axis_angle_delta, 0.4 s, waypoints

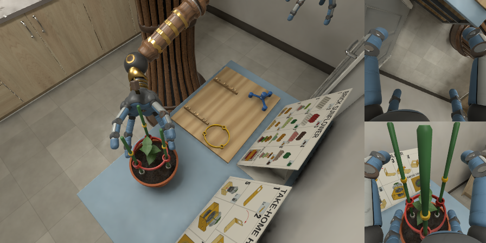R 853 -211 289, 98 -2 -21, -17 -70 -69, 192, tips 0 -105 179, 106 0 179, -2 106 180, -106 2 180. L 331 602 294, 0 -1 -100, 37 -93 1, 195, tips 0 110 179, 110 0 179, 0 -110 179, -110 0 179. Base. Camera 1127 -158 859, -50 10 -86, 21 98 0

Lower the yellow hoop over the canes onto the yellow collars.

right position: -6.8 1.5 -1.0; gripper: 16.3; thumb: 0.0 1.3 0.0; index: -2.0 0.0 0.0; middle: 0.2 -1.8 -0.1; ring: 1.7 -0.2 -0.1
left position: 0.0 0.0 0.0; rotation: 0.22 0.44 -0.87 0.4
base: 0.0 0.0 0.0
